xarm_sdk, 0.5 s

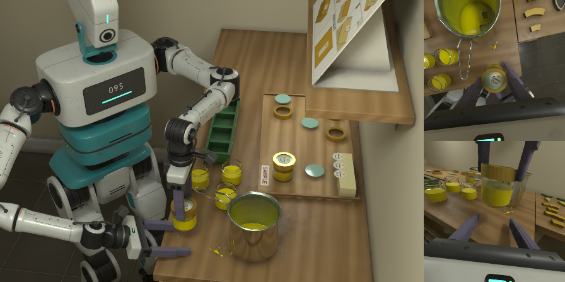R 507 -29 25, 34 88 -34, 93 -37 -1, 88. L 507 -15 148, 0 0 -100, 65 -76 0, 70. Base. Camera 1497 -656 1290, -63 47 -61, 61 80 -1
right.set_servo_cartesian([507.4, -28.9, 25.3, -179.1, -69.9, 67.7])
right.set_gripper_position(586)
left.set_servo_cartesian([507.0, -15.3, 148.4, 179.9, -0.1, 40.6])
left.set_gripper_position(463)
base.move(0.0, 0.0, 0.0)

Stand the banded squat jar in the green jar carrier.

right.set_servo_cartesian([458.8, -64.9, 48.2, -179.2, -69.9, 66.6])
right.set_gripper_position(613)
left.set_servo_cartesian([478.9, 29.9, 237.7, 179.6, -0.1, 47.0])
left.set_gripper_position(403)
base.move(-0.2, 0.0, 0.0)
